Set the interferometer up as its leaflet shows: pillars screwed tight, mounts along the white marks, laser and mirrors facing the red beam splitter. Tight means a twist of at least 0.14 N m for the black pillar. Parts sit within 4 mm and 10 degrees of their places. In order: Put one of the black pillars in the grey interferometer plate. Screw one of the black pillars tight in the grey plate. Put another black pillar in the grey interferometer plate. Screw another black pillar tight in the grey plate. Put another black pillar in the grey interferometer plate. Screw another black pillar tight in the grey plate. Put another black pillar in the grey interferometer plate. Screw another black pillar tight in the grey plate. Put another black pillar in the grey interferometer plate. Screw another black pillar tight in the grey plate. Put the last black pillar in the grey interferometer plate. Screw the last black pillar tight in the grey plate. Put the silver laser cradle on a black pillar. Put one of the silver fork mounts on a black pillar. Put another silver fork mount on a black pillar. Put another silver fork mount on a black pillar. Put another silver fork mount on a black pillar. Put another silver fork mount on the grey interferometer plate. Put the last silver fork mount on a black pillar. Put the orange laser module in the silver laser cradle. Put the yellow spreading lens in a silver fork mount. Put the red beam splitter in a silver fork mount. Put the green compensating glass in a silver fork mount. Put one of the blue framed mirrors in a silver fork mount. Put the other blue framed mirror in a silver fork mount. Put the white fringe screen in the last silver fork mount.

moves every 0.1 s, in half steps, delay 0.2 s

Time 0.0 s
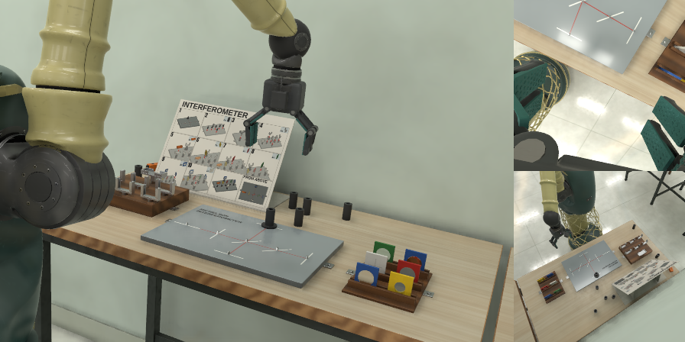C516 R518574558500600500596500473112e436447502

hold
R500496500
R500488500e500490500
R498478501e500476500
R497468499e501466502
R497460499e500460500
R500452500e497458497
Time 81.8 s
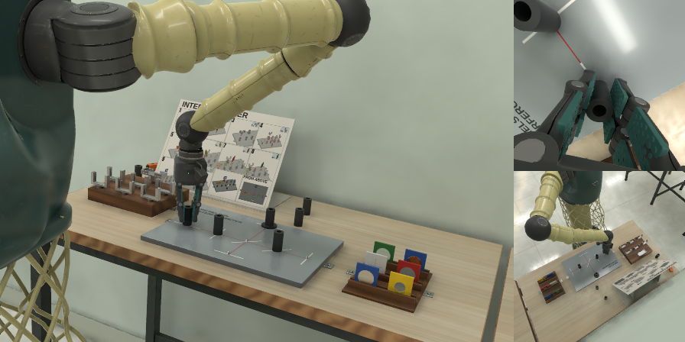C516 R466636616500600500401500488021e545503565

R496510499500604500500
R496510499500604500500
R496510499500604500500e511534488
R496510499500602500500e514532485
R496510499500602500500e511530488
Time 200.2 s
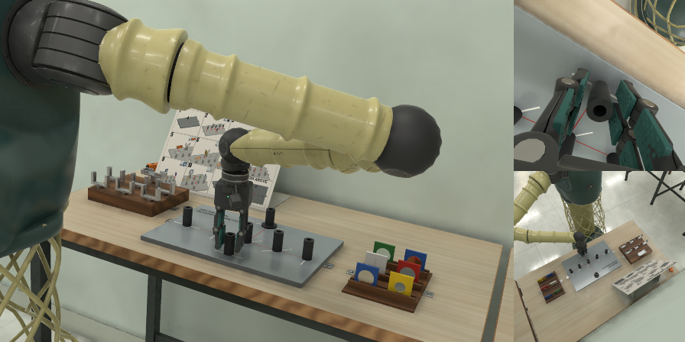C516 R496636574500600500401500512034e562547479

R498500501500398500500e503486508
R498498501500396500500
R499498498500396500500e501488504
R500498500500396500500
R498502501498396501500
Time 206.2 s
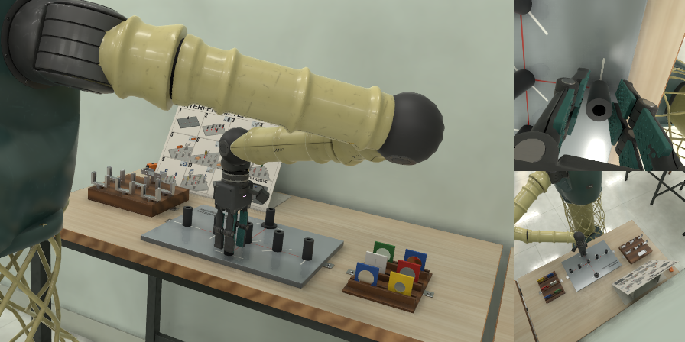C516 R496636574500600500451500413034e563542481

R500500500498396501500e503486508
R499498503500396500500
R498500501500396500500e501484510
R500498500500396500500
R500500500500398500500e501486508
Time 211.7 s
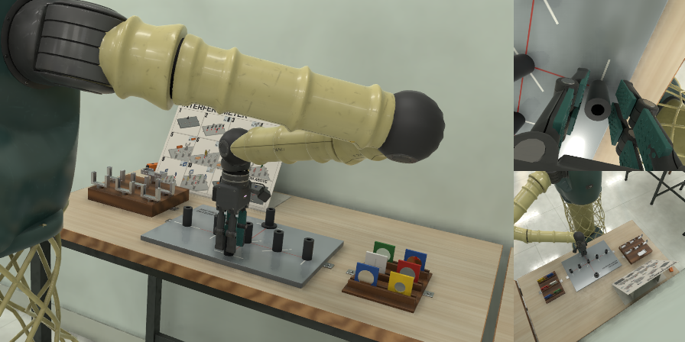C516 R496636574500600500478500402035e563541482

R499498503500396500500
R498500501500396500500e501484510
R500498500500396500500
R500500500500396500500e501486508
R498500501500402500465
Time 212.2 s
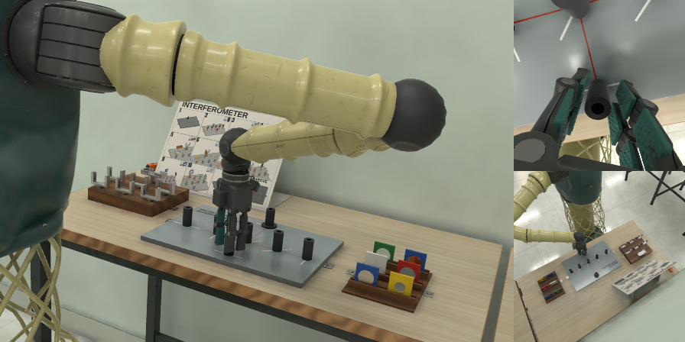C516 R496636574500600500571500429035e564536484

R498500501500468500500
R500498500500550500500e497512497
R502498499499592498500
R502498499499600498500
R502498499500602500500e498516488
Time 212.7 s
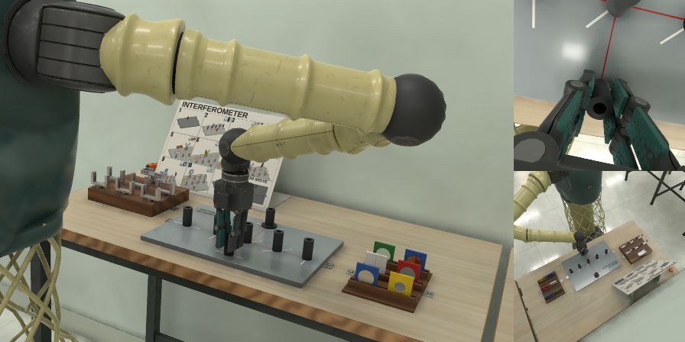C516 R496636574500600500573500432021e564536485

R502498499500604500500
R502498499499602498500e499518490
R502498499499602498500
R502498499500602500500
R502498499500602500500e498516488
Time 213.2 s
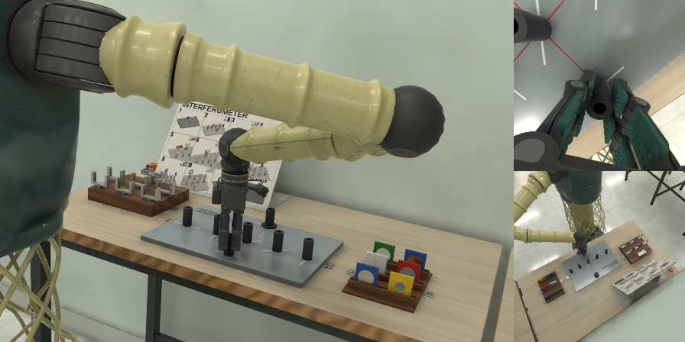C516 R496636574500600500487500401021e564540482

R501498497499604498500
R501498497499604498500e497516492
R501498497498602501500
R501498497500602500500e496518489
R501498497500604500500
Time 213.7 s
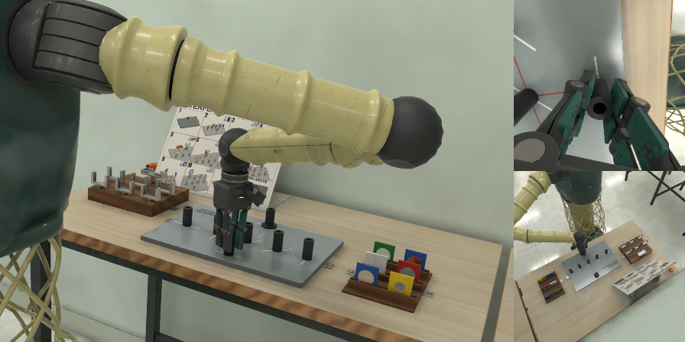C516 R496636574500600500416500446021e563544481

R501498497498602501500
R501498497498602501500e497516491
R499498498500604500500
R499498496500602500500
R499498498500602500500e497512492
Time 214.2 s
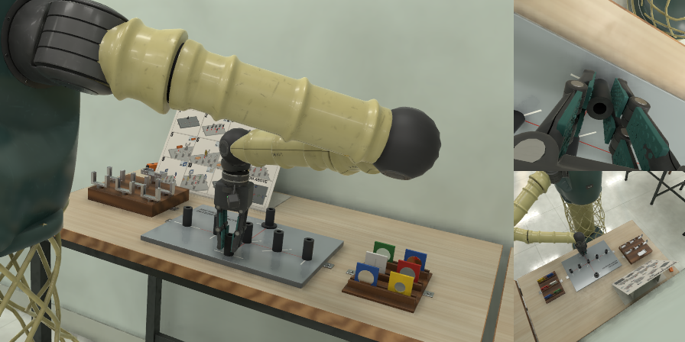C516 R496636574500600500412500547021e562549478

R499498498498602501500
R499498498498602501500e495518493
R497496499500602500500
R497496499500600500500
R497496499500590500500e496512495
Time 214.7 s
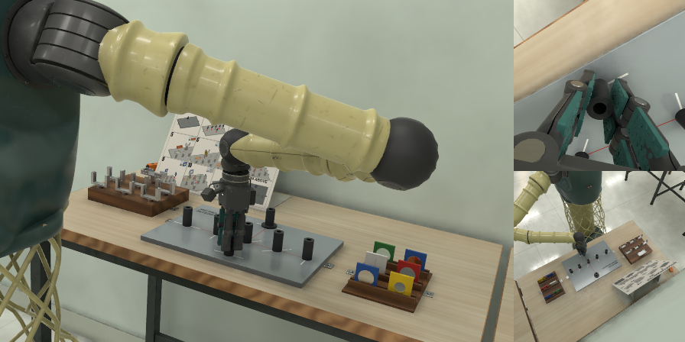C516 R496636574500600500488500599021e561552476

R497496499500576500500
R497496499500556500500
R500498500500540500500e497510497
R500498500498526501500
R500498500500516500500
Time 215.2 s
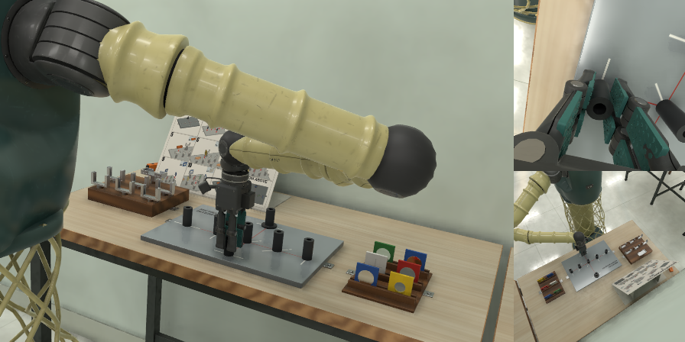C516 R496636574500600500549500587021e560555475

R499498498500510500500
hold
hold
R499498498500508500500
R500498500500514500500
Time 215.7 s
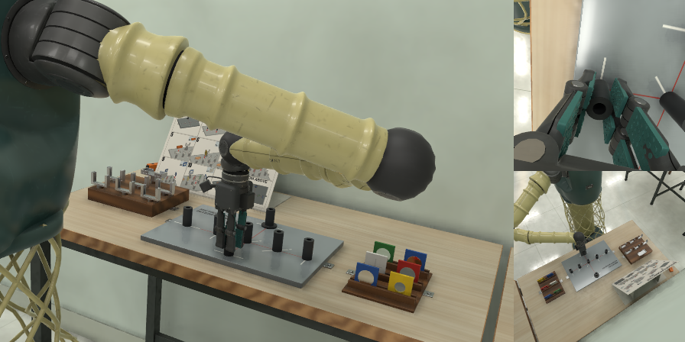C516 R496636574500600500555500584021e560556475

hold
hold
R499498498499506498515
R499498498499504498514
R500498500500504500500
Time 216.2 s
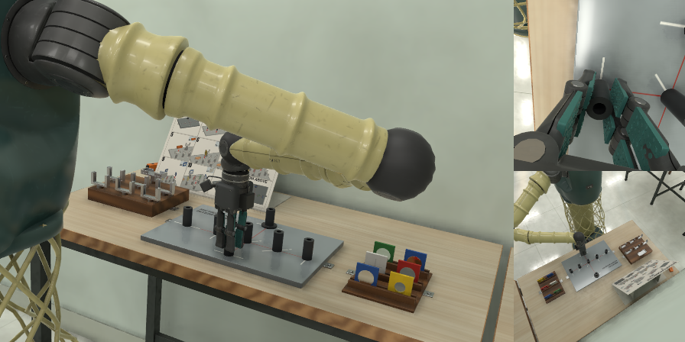C516 R496636574500600500559500581022e560556475

hold
R498498501
R498484501
R498466501
R498450501
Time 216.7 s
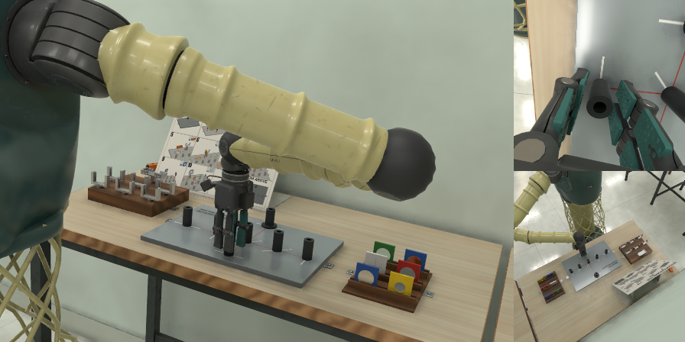C516 R496635574500600500560500580035e560555475

R497444503500496500500
R487448522500480500500e501492527
R474456545500460500529e499502558
R459472570498440501500e495510593
R450484586499426498500e490512614
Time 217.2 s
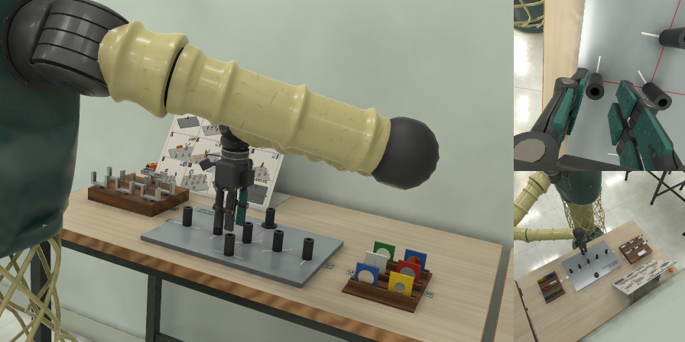C516 R493621579500600501547500588040e561552481

R442492595499418498500e483512625
R441496602500414500500e476508630
R439498602500410500500e470506625
R439496602500410500500e466500620
R439496602502410499500e461492618
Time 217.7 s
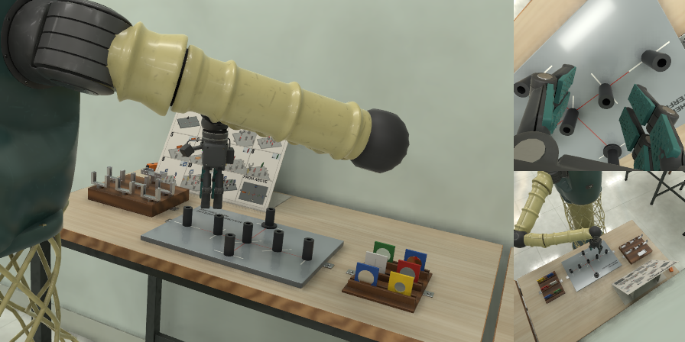C516 R480619602500600499479501598064e558554508

R438498601503410501500e457490611
R439498602501410502500e453488606
R441498602502410499500e446486604
R441498602502410499500e442486599
R439498602503410501500e438488594
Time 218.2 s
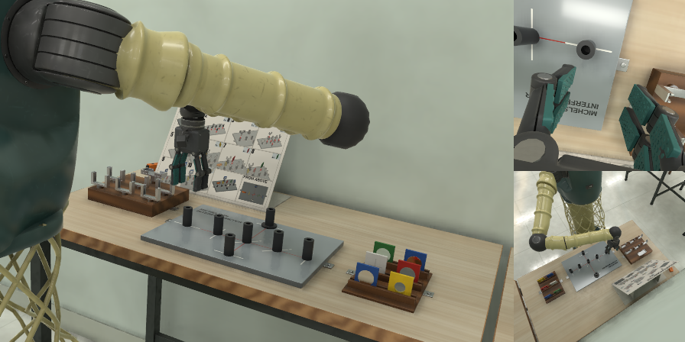C516 R462619634500600499408501539064e543551547

R439498602503410501500e432484594
R441498602502412499500e430480589
R442498601502412499500e424484584
R442500599503412501500e423488576
R444504594503418501500e421492570
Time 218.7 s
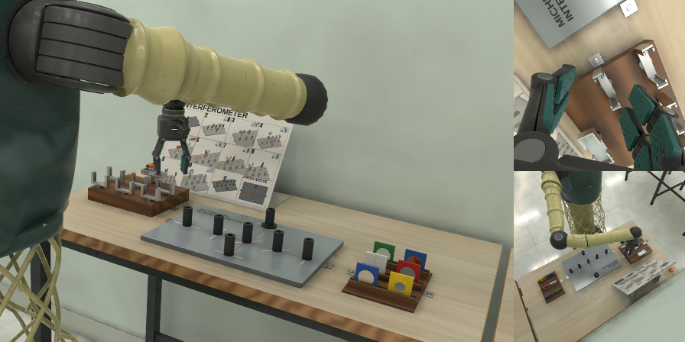C516 R447618659501600499407500463064e528548568

R451514583502426499500e424496561
R463530564502444499500e437510544
R477544542503464501500
R492546520503482501500
R499536504
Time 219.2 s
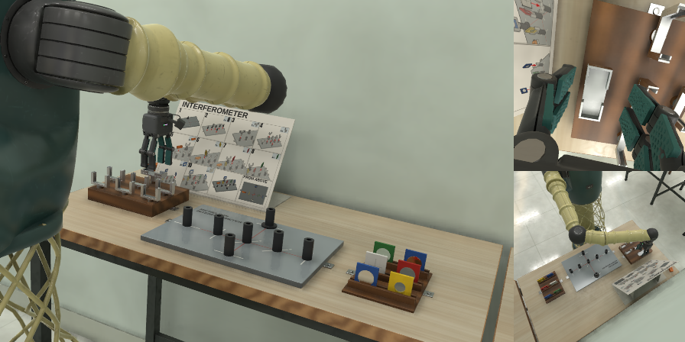C516 R434624682500600499452499412064e505548588

R504520499
hold
hold
hold
hold
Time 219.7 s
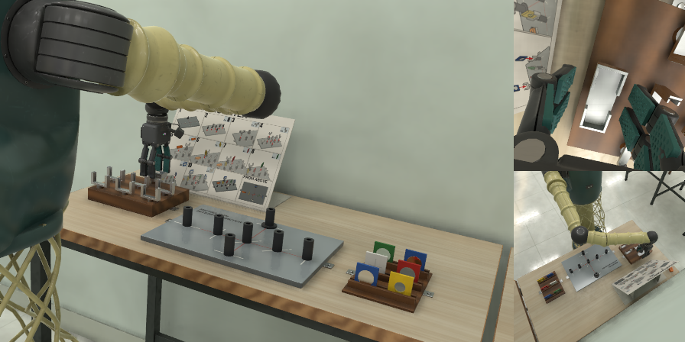C516 R434629683500600500454500411064e504550588

hold
hold
R500502500
hold
R500500500
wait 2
R497500497500498500476
R492500496500498500460
R495500498500500500460
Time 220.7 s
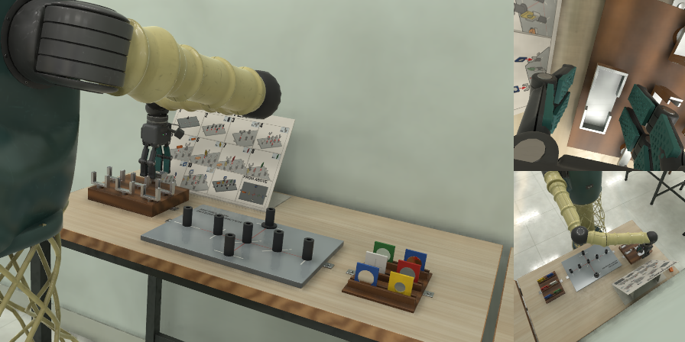C516 R434629683500600500454500411064e504550588

R497498499500500500460
hold
R500496500
R500482500
R500464500
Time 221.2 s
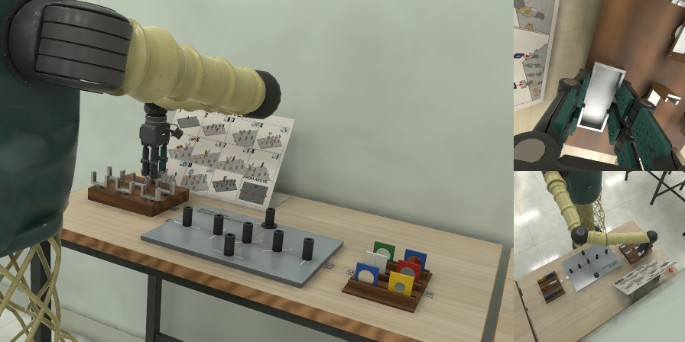C516 R433629682500600500455500411031e504550588

R499444498
R501428496
R507418485e525462491
R515418471e534464484
R528434448e551470469
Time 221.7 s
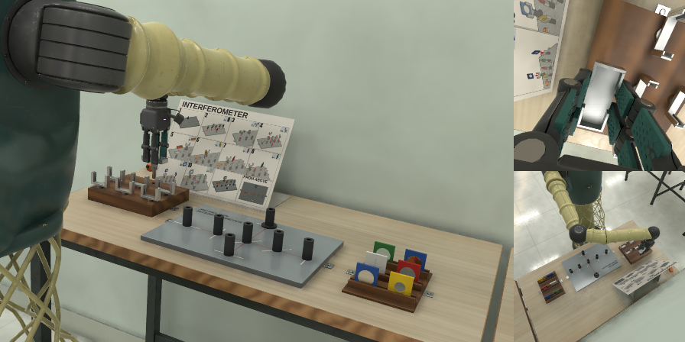C516 R434613681500600501455501411031e508542587

R539450425
R548472407
R553488398
R555498393e578502421
R555500393e576504416
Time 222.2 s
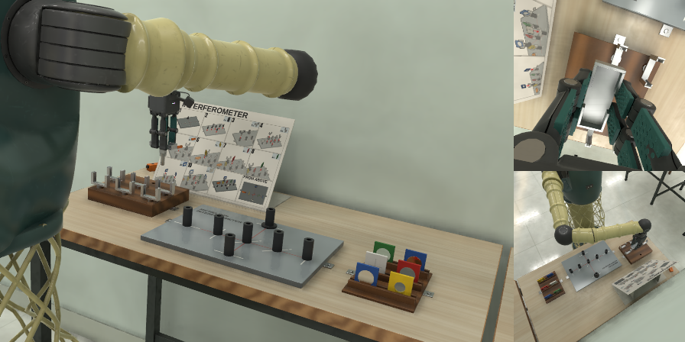C516 R445602660500600501455501411031e527535572

R555502393e571502413
R555502393e566500411
R552504397e560500411
R548510402e552502414
R543518417
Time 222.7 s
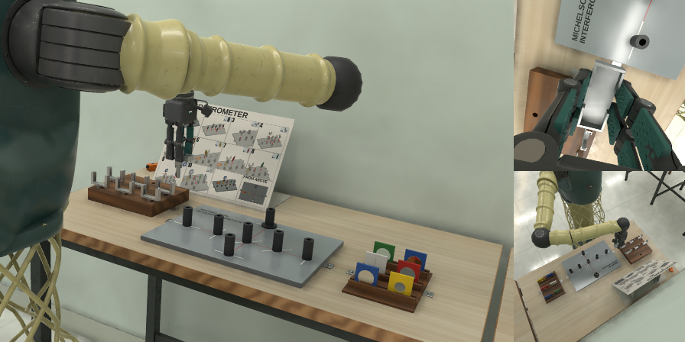C516 R458601634500600501455501411031e543536553

R533526433
R521532458
R508530480
R502516495
R500504500
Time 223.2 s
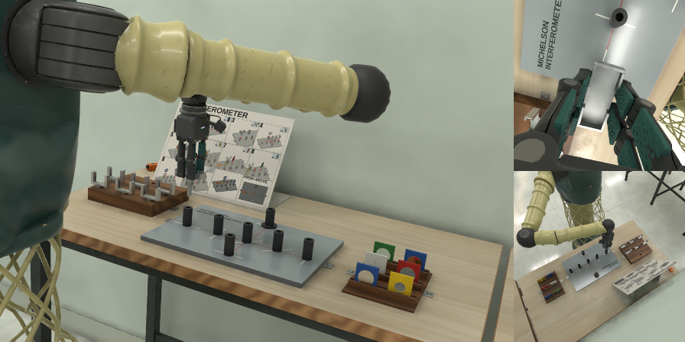C516 R467608616500600500455500411031e553537533

hold
hold
R497512499
R496526499e496520501
R496526499
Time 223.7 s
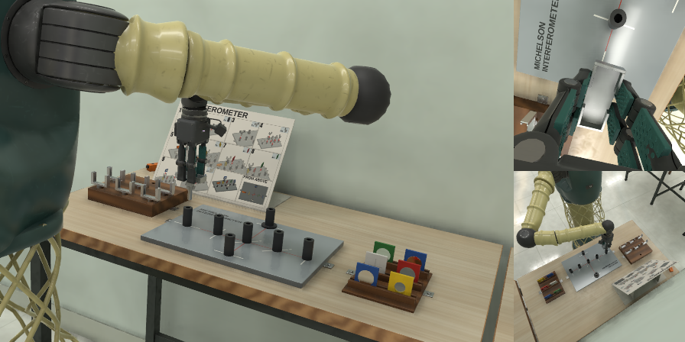C516 R467610615500600500455500411031e553538533

R498522501
R498516501
R497516499
R500520500
R500528500
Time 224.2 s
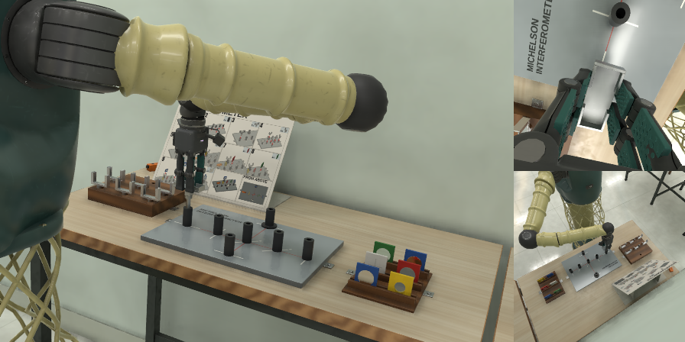C516 R466616615500600500455500411031e552541533

R500528500
R498524501
R498514501
hold
hold
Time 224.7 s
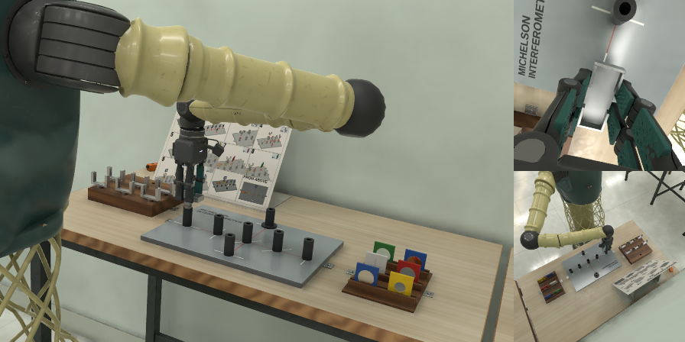C516 R466622615500600500455500411031e552544534

R500506500500500500515
R500506500500500500512
hold
hold
R498488501e501502497
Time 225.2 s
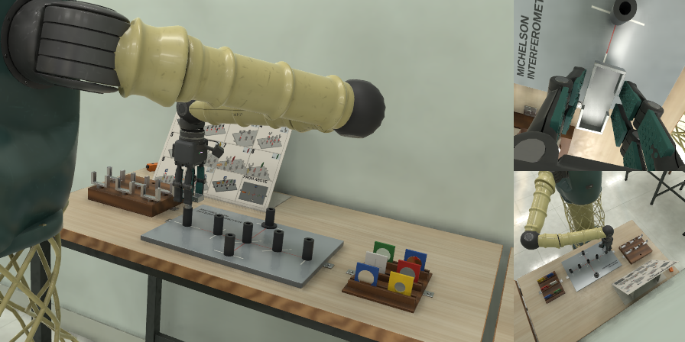C516 R467623615500600500455500411043e552545534

R497472499
R489462506
R474456522
R451466541500500500493
R430488561e453506583
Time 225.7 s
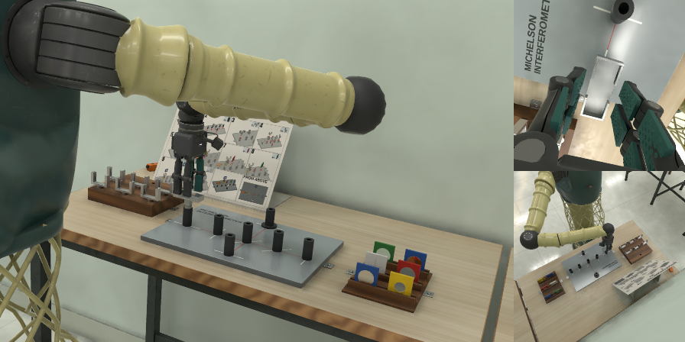C516 R465617617500600501455501411043e552543534

R419504571e440518594
R415516572e433520594
R422526566500502500500e434522583
R433538556e441528566
R452550538e457532541
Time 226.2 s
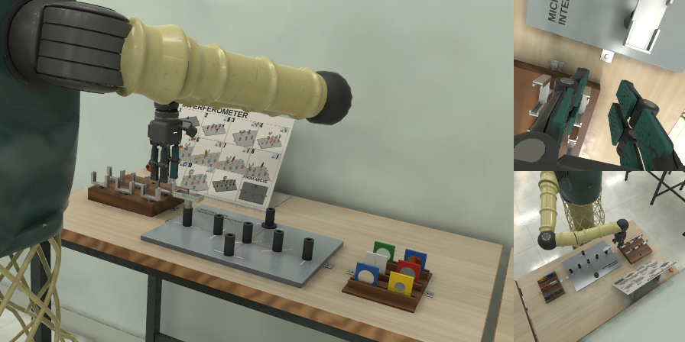C516 R445616634500600500455500411036e539544556

R479560518e476532517
R495558504e488532502
R502548499
R502530499
R499514498
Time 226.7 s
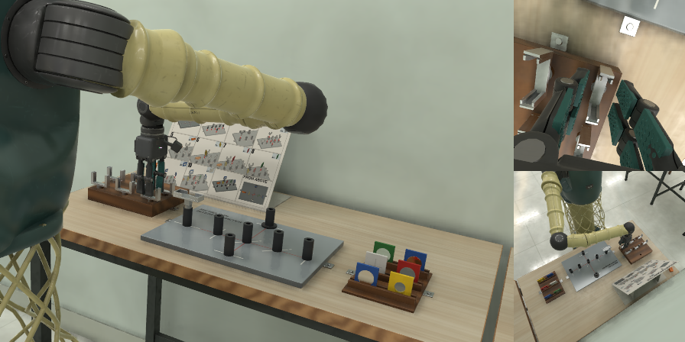C516 R437631641500600500454500411036e528553566

hold
hold
hold
R501500502500498500487
R501498502500498500464
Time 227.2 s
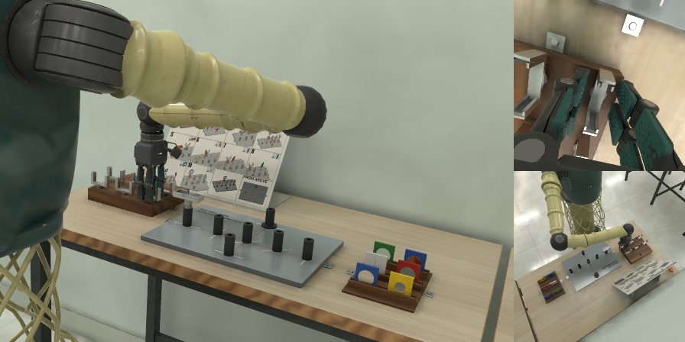C516 R437633641500600500454500411036e528554566

hold
hold
hold
R500496500
R500482500
R500462500
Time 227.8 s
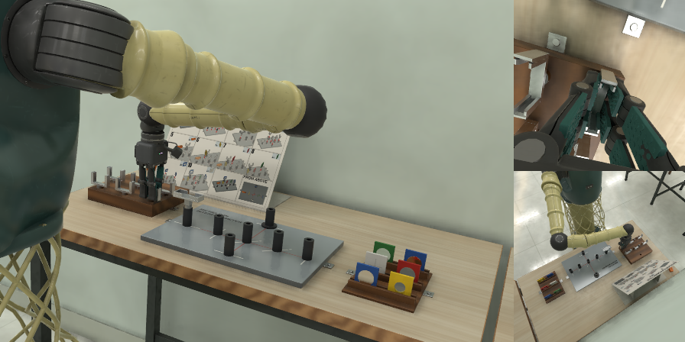C516 R437633641500600500455500411014e528554566

R499440498e507472502
R501422497500502500500e511462500
R509412495500504500500e514456497
R519410489498508501500e521454488
R537414478498516501500e534456471
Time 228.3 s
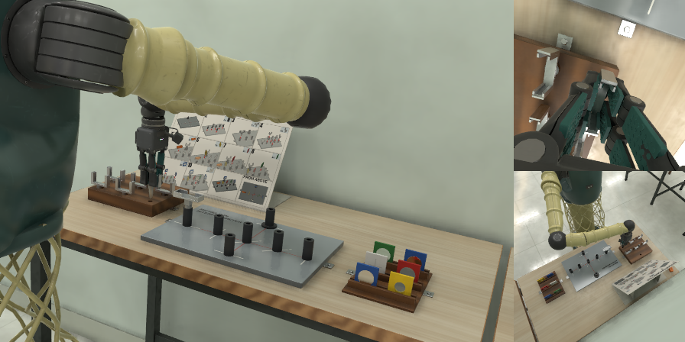C516 R438618641500600501454501411014e531545565

R556424467500524500500e545464452
R579448453500534500500e557474429
R596472442498540501500e565484409
R605490437498544501500e565494396
R609498436497546499500e562494389
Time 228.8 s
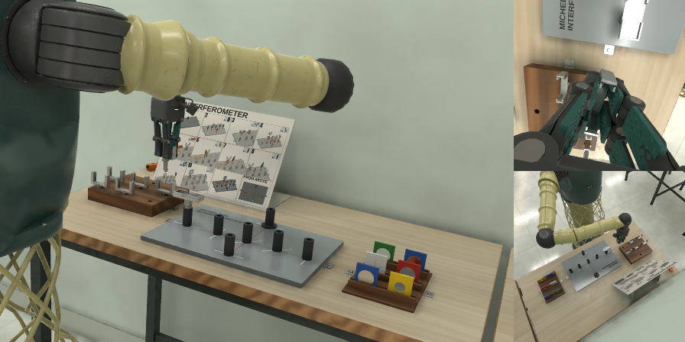C516 R453599632500600501435501424014e545536549

R609502436497546499500e557496384
R609500436497546499500e548494385
R609500436500546500500e541496382
R607500437500546500500e534494382
R606500435499546498500e529488384
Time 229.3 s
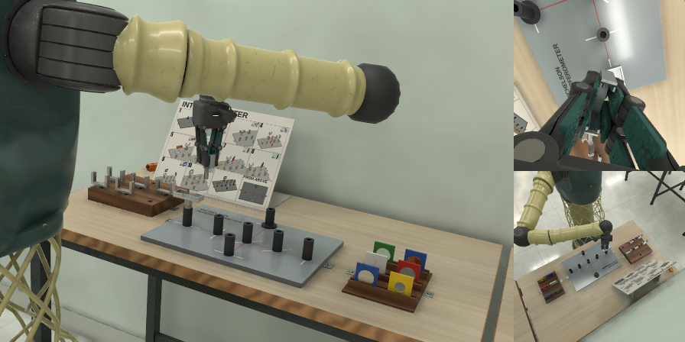C516 R483598614500600500409500458014e559535517

R607500437497546499500e522492384
R607498437498546501500
R607500437500546500500
R605502437499546498500
R603502438499544498500e499492401
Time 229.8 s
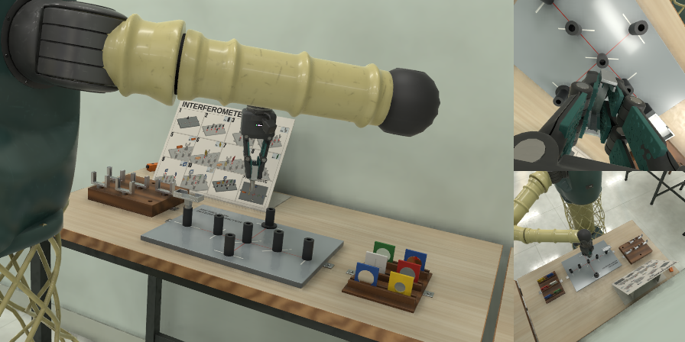C516 R513598595499600500400499502014e564532484

R595512445500540500500e495502408
R584526451500536500500
R565544462499528498500
R544556474499518498500
R521552488499510498500
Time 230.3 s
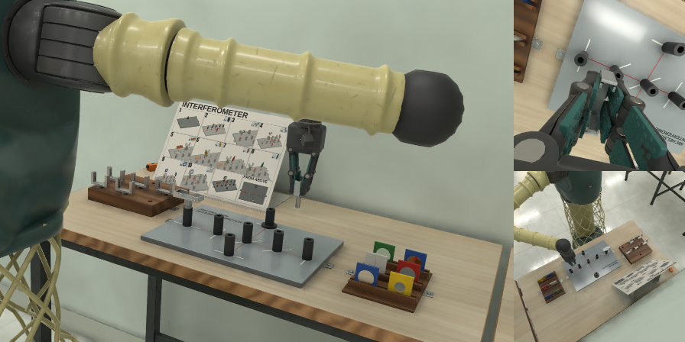C516 R539603579499600500408499539014e563531462

R506538498
R497520499
hold
R498498501
hold
